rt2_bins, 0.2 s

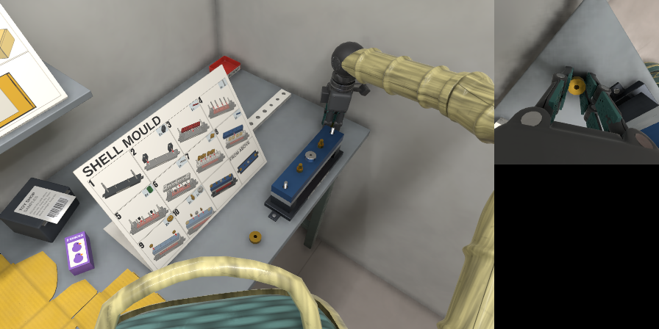R 892 -98 19, 0 1 -100, -100 -7 0, 24. Camera 83 -3 778, 62 13 -78, 20 -98 0

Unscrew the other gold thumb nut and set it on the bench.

0 128 128 128 128 128 128 160
